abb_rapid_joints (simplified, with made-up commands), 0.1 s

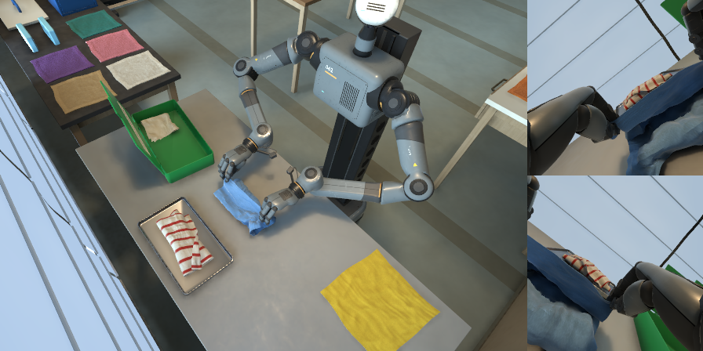R joints 44 50 -75 109 -20 -65 99, 621 -70 81, 57 2 -82, 82 3 57, 0, tips 14 45 123, 24 50 125, 6 52 127, -13 48 121. L joints 30 58 -61 111 -23 -51 95, 619 145 75, 56 -5 -82, -82 5 -57, 0, tips 12 -44 123, 23 -47 124, 6 -53 127, -13 -48 121. Torso joints 632. Base. Camera 1023 589 1106, -40 -45 -80, -77 64 3
T_ROB_R: MoveAbsJ [44.5,49.6,-74.7,108.8,-19.9,-65.1,98.6], v10, fine, tool0;
T_ROB_R: g_MoveTo 0.0;
T_ROB_R: Set_thumb [14.1,45.1,122.7];
T_ROB_R: Set_index [23.7,49.7,124.7];
T_ROB_R: Set_middle [5.6,51.7,126.5];
T_ROB_R: Set_ring [-12.6,47.7,121.2];
T_ROB_L: MoveAbsJ [30.0,58.5,-61.1,111.3,-23.4,-50.6,95.0], v10, fine, tool0;
T_ROB_L: g_MoveTo 0.0;
T_ROB_L: Set_thumb [12.0,-43.8,122.7];
T_ROB_L: Set_index [23.5,-47.4,123.9];
T_ROB_L: Set_middle [5.6,-52.7,127.0];
T_ROB_L: Set_ring [-12.6,-47.7,120.9];
Set_torso [632.2];
Set_base [0.0,0.0,0.0];

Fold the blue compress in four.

T_ROB_R: MoveAbsJ [42.5,49.2,-75.9,107.9,-25.8,-65.3,101.8], v100, fine, tool0;
T_ROB_R: Set_thumb [22.4,79.6,102.8];
T_ROB_R: Set_index [21.8,26.4,111.9];
T_ROB_R: Set_middle [5.6,37.1,118.0];
T_ROB_R: Set_ring [-13.2,47.6,121.2];
T_ROB_L: MoveAbsJ [26.9,57.8,-60.8,110.4,-30.5,-49.9,98.5], v150, fine, tool0;
T_ROB_L: Set_thumb [22.1,-79.6,102.4];
T_ROB_L: Set_index [21.8,-26.5,112.2];
T_ROB_L: Set_middle [5.6,-35.6,117.4];
T_ROB_L: Set_ring [-13.1,-47.6,120.9];
Set_base [-0.2,0.0,0.0];
